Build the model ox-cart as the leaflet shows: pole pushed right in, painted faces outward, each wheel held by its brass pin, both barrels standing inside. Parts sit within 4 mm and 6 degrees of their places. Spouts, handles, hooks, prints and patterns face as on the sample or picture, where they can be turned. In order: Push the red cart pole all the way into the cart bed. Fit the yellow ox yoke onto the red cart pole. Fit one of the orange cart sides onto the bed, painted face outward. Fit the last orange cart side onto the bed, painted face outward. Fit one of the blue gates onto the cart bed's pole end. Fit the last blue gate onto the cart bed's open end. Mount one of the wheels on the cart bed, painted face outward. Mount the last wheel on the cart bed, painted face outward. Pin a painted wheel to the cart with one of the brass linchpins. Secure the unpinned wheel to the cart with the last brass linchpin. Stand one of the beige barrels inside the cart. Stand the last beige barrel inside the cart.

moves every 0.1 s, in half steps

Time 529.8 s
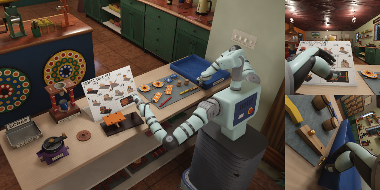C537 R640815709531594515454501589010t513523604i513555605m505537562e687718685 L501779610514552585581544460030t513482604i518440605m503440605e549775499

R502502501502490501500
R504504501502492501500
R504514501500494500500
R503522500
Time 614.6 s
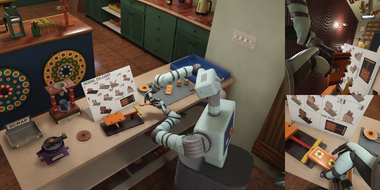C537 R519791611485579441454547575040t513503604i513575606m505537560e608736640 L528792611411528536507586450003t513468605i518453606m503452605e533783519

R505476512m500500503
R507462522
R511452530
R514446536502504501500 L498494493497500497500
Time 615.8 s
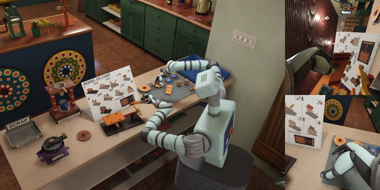C537 R537777647468582453464536586041t513502604i513575606m505537562e637729642 L510780601419555520525565428003t513468605i518453606m503452605e515770508

R555516586508514506500 L420462477473494479500
R555518586508514506500 L419466478473494479500e473444485
R555518586509514508500 L418470480473496479500
R555518586509512508500 L413476479473496479500
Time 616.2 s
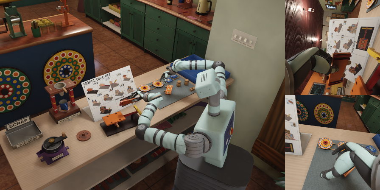C537 R551782670458583463472527592041t513503604i513575606m505537562e646729640 L489773596430571502538540416003t513468605i518453606m503451605e508759504

R556520585508512506500 L409484477473494479500
R550518577506512505500 L406496478473494479500
R539514562506510505500 L409510477474496481500
R529508543505506504500 L420526479477498483500
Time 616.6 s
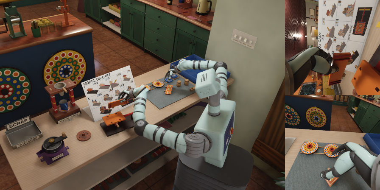C537 R561787688451582470478522595041t513503604i513575606m505537562e650730640 L469773591442580483546515412003t513468605i518453606m503451605e507751504

R516502521503504503500 L443546483480498486500
R508498506 L469550490485498490500
L488542495493498496500
L500530497
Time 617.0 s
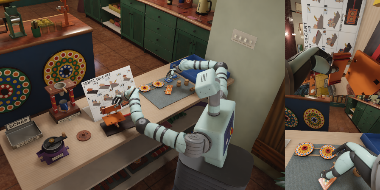C537 R563788692450582472480521596041t513503604i513575606m505537562e650730640 L461784589449582473547501412003t513468605i518453606m503451605e510752508

L501518496
R500496497 L504508495500500500500
hold
hold
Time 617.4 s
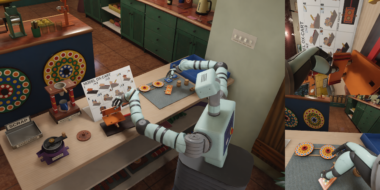C537 R563788692450582472480521596041t513503604i513575606m505537562e650730640 L461787589449582473548501412003t513468605i518453606m503451605e510754508

hold
L503500497505498507500
L504502498511496512500
L503500497508498509500
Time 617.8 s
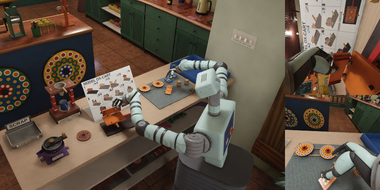C537 R563788692450582472480521596041t513503604i513575606m505537562e650730640 L461787590445580476549507413003t513468605i518453606m503451605e509755507

L501500496
L501502496
L503504497
L501504496
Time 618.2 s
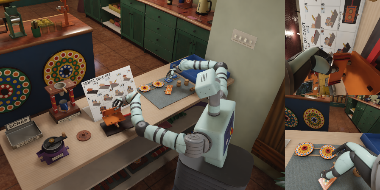C537 R563788692450582472480521596041t513503604i513575606m505537562e650730640 L461789590445580476549508413003t512468605i518453606m503451605e509756506

L501504496e502496504
Lt502491497i499508497m500504498
hold
hold
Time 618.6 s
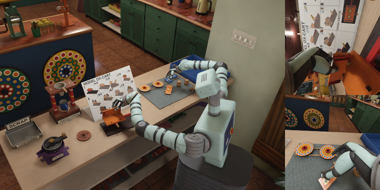C537 R563788692450582472480521596041t513503604i513575606m505537562e650730640 L461789589445580476549508413003t512469605i518454606m503452605e509756506

L503506497t503486496i499509497m501504498
L503514497502498501500t503482494i499512496m501505498
L503514497i499512495
L503510497
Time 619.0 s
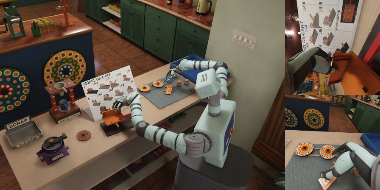C537 R563788692450582472480521596041t513503604i513575606m505537562e650730640 L461792589444580476550509414002t512468605i518454606m504452605e509757506

L501506498t504483493m500506497
L500504497
hold
hold
R500496497 L500504497501500498500i499513495
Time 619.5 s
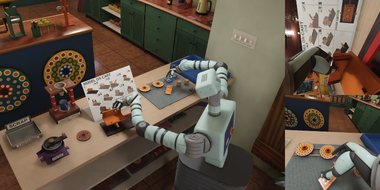C537 R563788692450582472480521596041t513503604i513575606m505537562e650730640 L461792590444579476550509414002t512468605i518454606m504452605e510757507

L500504497503498497500t505482493
hold
L501504496501498498500i497513494
hold
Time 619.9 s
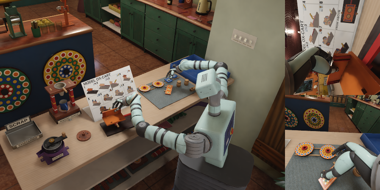C537 R563788692450582472480521596041t513503604i513575606m505537562e650730640 L461792589445580476551509414002t512468605i519454606m504452605e510757507

hold
hold
L500506497500500497500t507481493
L500508497501498496500
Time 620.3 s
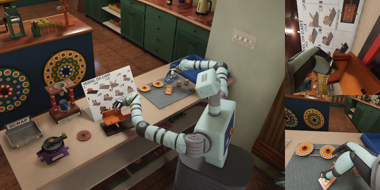C537 R563788692450582472480521596041t513503604i513575606m505537562e650730640 L461792590446581476551509415002t511468605i517454606m504452605e510757507

hold
hold
L501506498
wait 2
R501494498503496497500t500499500i500501500 Lt504490497i500506498m500503499
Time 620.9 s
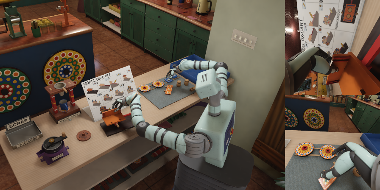C537 R563788692450582472480521596041t513503604i513575606m505537562e650730640 L461793590447581476552509415002t511468605i517454606m504452605e510757507

R501490498507490495500 Lt499500500i500501500m500501500
R503488500512484492500 L508496499t500501500i500499500m500499500
R504488498518478489500 L516482503t500501500i500498500m500498500
R507496495519474487500 L519468506t501502500m500498500
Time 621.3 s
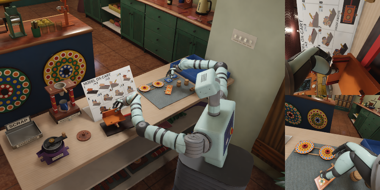C537 R564787692457586473472515595042t513502604i513576606m505537562e650730640 L462793590447582476552508415006t510470605i517452606m503451605e510757507

R508506494519472487500 L522464505t501502500i500497500m500497500
R506512492520474488500 L517474501t501507499i500493500m500494500
R504514493520474488500 L508486499t501505499m500495500
R501516493520474486500 Lt501504499i500496499m500498500
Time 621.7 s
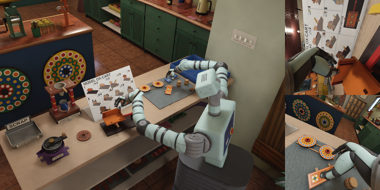C537 R566790692472594480451504587042t513502604i513576606m505537562e650730640 L466787592447582476552509415016t511475605i517447606m503446605e510755508

R501518493520474486500 Lt501501500
R502518491519474487500e489504504 L503496497
R502518491519474487500e489504504
R502516491519474487500e489504504
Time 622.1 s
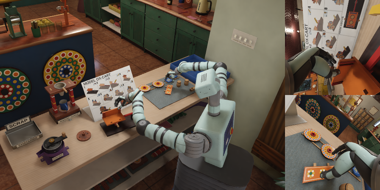C537 R566795691486599491435497576042t513502604i513576606m505537562e649731640 L466787592447582476552509415018t512476605i517445605m503446605e510755508

R502518491519474487500e492508503
R501518493519474487500 L501498496
R501520493519474487500
R504518493522472487500
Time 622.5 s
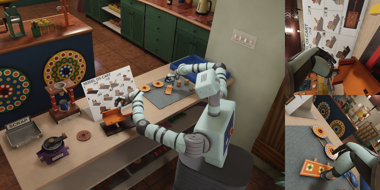C537 R567800690496600504420495560042t513502604i513576606m505537562e648732641 L465787592447582476552509415018t512476605i517445605m503446605e510755508

R504520493522474487500
R504522493519474487500
R501522493519474487500
R501522496519474487500
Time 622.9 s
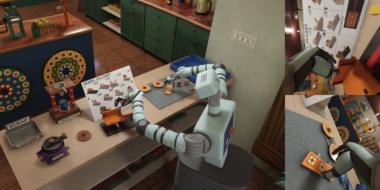C537 R567805690504598519409495542042t513502604i513576606m505537562e647734641 L466787592447582476552509415018t512476605i517445605m503446605e510755508

R504524495519476487500
R503520497516480490500
R503512497511484493500
R501506496507490495500
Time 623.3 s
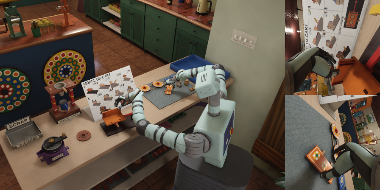C537 R568810690507595532403499526042t513502604i513576606m505537562e646736642 L466787592447582476552509415018t512476605i517445605m503446605e510755508

R500502497
R501500498501498498500
hold
hold
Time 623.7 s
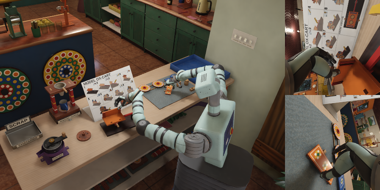C537 R568811690508594533403500524042t513502604i513576606m505537562e646736642 L465787592447582476552509415018t512476605i517445605m503446605e510755508

R501496496
hold
hold
R503506500
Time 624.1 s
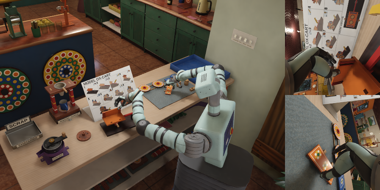C537 R568811690508594533403500524042t513502604i513576606m505537562e646736642 L466787592447582476552509415018t512476605i517445605m503446605e510755508

R503518503
R503524503
R502524501
R502518501
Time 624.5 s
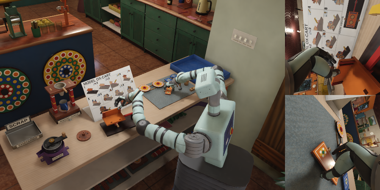C537 R568817692508594533403500524042t513502604i513576606m505537562e645739642 L466787592447582476552509415018t512476605i517445605m503446605e510755508

R501508498
hold
R500496497
hold
Rt500505500i500496500
hold
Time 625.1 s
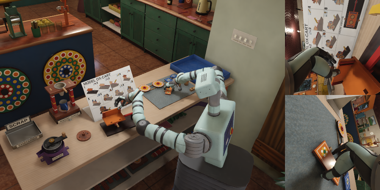C537 R568818692508594533403500524041t513502604i513575606m505537562e644740643 L465787592447582476552509415018t512476605i517445605m503446605e510755508

Rt500505500i500496500
Rt500504500i500496500
Rt500504500i500496500
Rt500504500i500496500
Rt500504500i500496500
Rt500504500i500495500
Rt500502500i500498500
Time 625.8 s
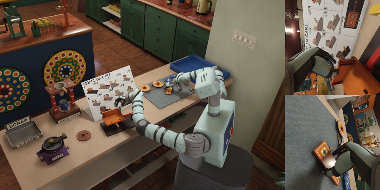C537 R568818692508594533403500524030t513510604i513568606m505537562e644740643 L465787592447582476552509415018t512476605i517445605m503446605e510755508

Rt500506500i500494500m500500498
R503490497i500494499m500500497
R503480497t500508499i500493499
R501472496i501493499m500500497
R501468496m500500497
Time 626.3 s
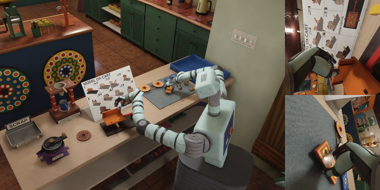C537 R569815692508594533403500524029t513511604i513567605m505537559e645738642 L466787592447582476552509415018t512476605i517445605m503446605e510755508

R501472496
R500480497m500500497
R500488497
hold
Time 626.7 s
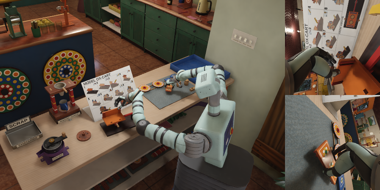C537 R568812692508594533403500524029t513511604i513567605m505537556e646737642 L465787592447582476552509415018t512476605i517445605m503446605e510755508

hold
R498482493504498498500 L502486494501502493500t501503500i501497500m500497500
R495468488510492495500 L503476490502504486500
R483456470516484490500 L507462482504506477500t500502500
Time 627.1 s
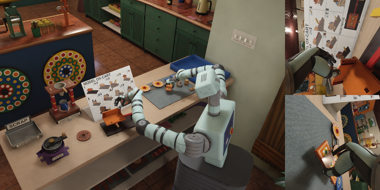C537 R568809691509593536402501521029t513511604i513567605m505537555e647735641 L466785591451584477551506414022t513478605i518443605m503444605e509754507

R472450453522478487500 L512450476506510468500
R466450442524476487500t501508500m500501499 L516448469506512465500
R461456438524476487500 L516448466506512465500e482474474
R460464437523476485500 L519448466506510465500
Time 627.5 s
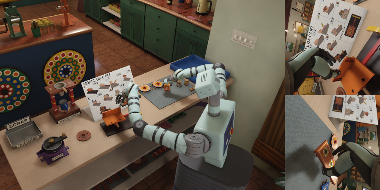C537 R560798680510584554400509504029t513511605i513567605m505538555e646733641 L469774586472595484544498410023t513478605i518442605m503443605e505749501

R460468437523476485500 L520448464506510463500
R459472434523476485500 L521448463506512463500
R458474432523476485500e459502507 L522450461506512465500e495490490
R458476432523476485500 L520464464503510471500e493488484
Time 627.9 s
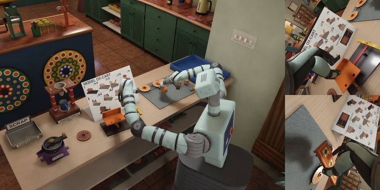C537 R551792667507571570403521489029t513511605i513568605m505538554e640733642 L475764579497599490535492407023t513478605i518442605m503443605e503746496

R458478432523476485500 L516480472503506479500
R458480432523476485500 L508492481502504486500
R458480432522474487500 L505498491502502491500
R459484434522474487500
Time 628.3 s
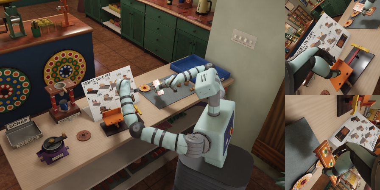C537 R541788652500558582409534475029t513511605i513568605m505538554e630735643 L477762575509599492530489405023t513478605i518442605m503443605e501745493

R458482432524476487500
R459484431524476487500e426504492 L501498496
R458486430523476485500e425504489
R456486431523476485500e424510485
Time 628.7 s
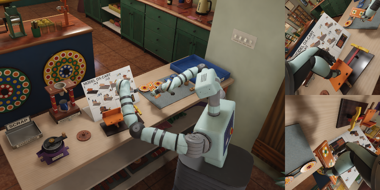C537 R531785638489542590419549467029t513511605i513568605m505538554e615737642 L477762575509599492530489405023t513478605i518442605m503443605e501745493

R456488431523476485500e428510483
R458490430523476485500e427506477
R458490430524476487500e424504472
R456492428524474487500
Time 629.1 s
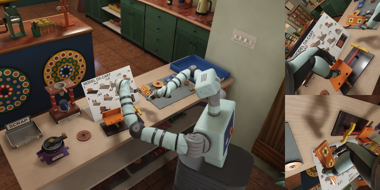C537 R520782623476527593432564463029t513511605i513568605m505538554e599738637 L477762575509599492530489405023t513478605i518442605m503443605e501745493

R455492430523474485500
R453490429522476487500 L501494498500500500500
R454492427522476487500
R454494424523476485500
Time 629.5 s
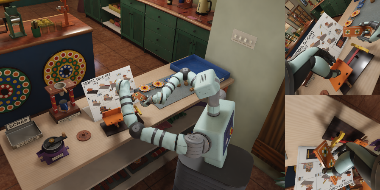C537 R509781607460515591447577464029t513511605i513568605m505538554e583738628 L477762575509599491530489405023t513478605i518442605m503443605e501745493

R453496423524476487500
R450496423524474487500
R448496422523474485500
R448494419522476487500
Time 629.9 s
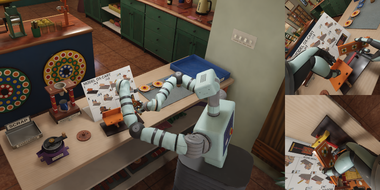C537 R497780590445504583463588472029t513511605i513568605m505538554e570739615 L477762575509599491530489405023t513478605i518442605m503443605e501745493

R448494419522476487500
R456492434519480490500
R468488454514484493500
R484486476507490495500
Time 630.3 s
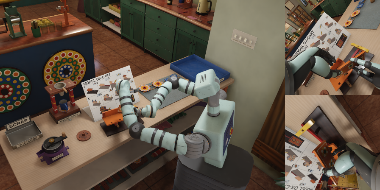C537 R486779575433497574474595480029t513511605i513568605m505538554e561739602 L477762575509599492530489405023t513478605i518442605m503443605e501745493

R497488492503494497500
R501492498
hold
hold
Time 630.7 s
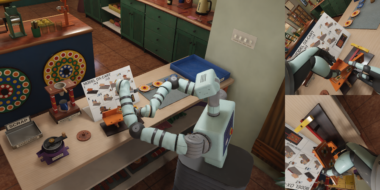C537 R485778574431497573476595481029t513511605i513568605m505538554e561738601 L477762575509599491530489405023t513478605i518442605m503443605e501745493

hold
hold
R504498501
R506498502 L504496501
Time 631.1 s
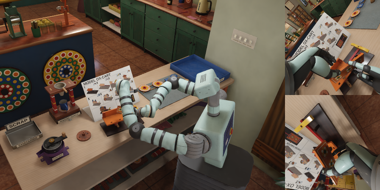C537 R485778574431497573476595481029t513511605i513568605m505538554e561738601 L477762575509599492530489405023t513478605i518442605m503443605e501745493

hold
hold
L504498498
hold
L504500498500498500500
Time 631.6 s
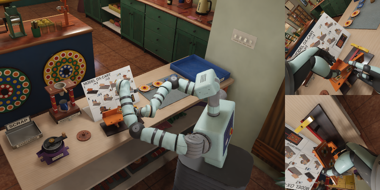C537 R485778574431497573476595481029t513511605i513568605m505538554e561738601 L477762575509599492530489405023t513478605i518442605m503443605e501745493

L505508497500494500500
L505516494502492501500
L505518494502490501500
R503496500 L505522494500492503500
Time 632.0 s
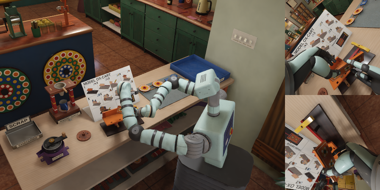C537 R485778574431497573476595481029t513511605i513568605m505538554e561738601 L478766574509599493536490407023t513478605i518442605m503443605e500748490

L507528495499496502500
L505526497500498500500
L504518498
L504508498
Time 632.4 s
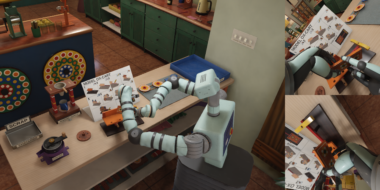C537 R485778574431497573476595481029t513511605i513568605m505538554e561738601 L478772573508599493538490408023t513478605i518442605m503443605e500752489

hold
hold
Lt500497500i500501500m500502500
Lt500494500i500504500m500505500
Lt500494500
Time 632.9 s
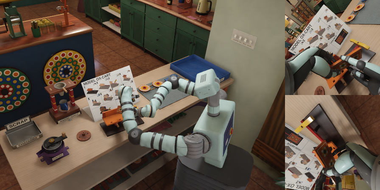C537 R485778574431497573476595481029t513511605i513568605m505538554e561738601 L478772573509599493538490408020t513476605i518444605m503445605e500752488

Lt500495500i500504500m500505500
Lt500495500i500504500m500505500
Lt500495500i500504500m500505500
Lt500495500i500504500m500505500
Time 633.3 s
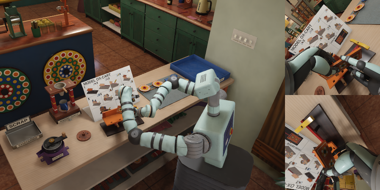C537 R485778574431497573476595481029t513511605i513568605m505538554e561738601 L478772573509599493538490408008t513470605i518449605m503451605e500752488

Lt500495500i500504500m500505500
Lt500500499i500504501m500500499
Lt500500499i500504500m500499499
Lt500495498i499501499m500502499
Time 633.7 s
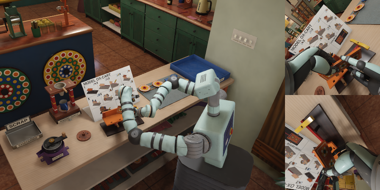C537 R485778574431497573476595481029t513511605i513568605m505538554e561738601 L478772573509599493538490408006t513470605i518452606m503452605e500752488

Lt501490498i499503498m500504499
Lt501489497i499503498
Li500504499m500504499
hold
hold
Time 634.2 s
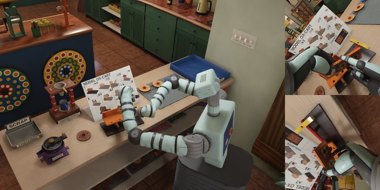C537 R485778574431497573476595481029t513511605i513568605m505538554e561738601 L478772573509599493538490408003t513468605i518452605m503452606e500752488

Rt500504500i500496500 Lt500492498m501505498
Rt500501500i500499500
Rt500499500i500501500
Rt500498500i500502500
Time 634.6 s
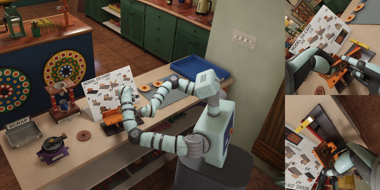C537 R485778574431497573476595481030t513511605i513569605m505538554e561738601 L478772573509599493538490408004t513468605i518452605m504453606e500752488

Rt500498500i500502500
Rt500497500i500502500
Rt500493500i500506500m500499503
Ri500505500m500499504
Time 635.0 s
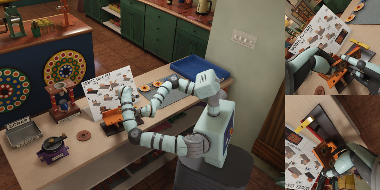C537 R485778574431497573476595481037t513506605i513574605m505537556e561738601 L478772573509599493538490408003t513468605i518452606m504453606e500752488

Rm500499506
Rm500500505
R510498495e500496497
R520498483m500500502
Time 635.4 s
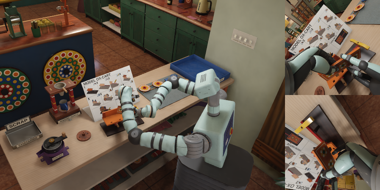C537 R486778573431497573476595481041t513502605i513576605m505537561e561738601 L478772573509599493538490408003t513468605i518452606m504453606e500752488

R532496469
R541498458
R544492464503500497500 L498496499501500498500
R544482485503500490500 L490492502504498495500
